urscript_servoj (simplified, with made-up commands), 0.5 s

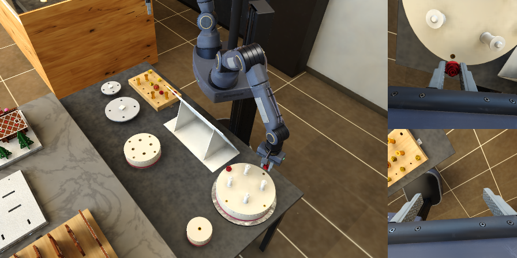R joints 23 5 1 93 -19 74 -18, 375 -422 393, 0 0 -100, 0 -100 0, 110. L joints 83 33 -19 86 19 44 -70, 9 675 144, 0 -1 -100, 64 -77 1, 25. Torso joints 588. Base. Camera 499 1327 1235, -15 -65 -75, -97 23 0
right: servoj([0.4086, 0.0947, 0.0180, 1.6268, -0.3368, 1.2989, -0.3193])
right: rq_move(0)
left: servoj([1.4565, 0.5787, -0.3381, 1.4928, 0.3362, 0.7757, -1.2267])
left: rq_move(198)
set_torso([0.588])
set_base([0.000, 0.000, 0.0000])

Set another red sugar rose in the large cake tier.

left: servoj([1.4651, 0.6136, -0.3252, 1.4916, 0.3480, 0.7415, -1.2375])
left: rq_move(218)
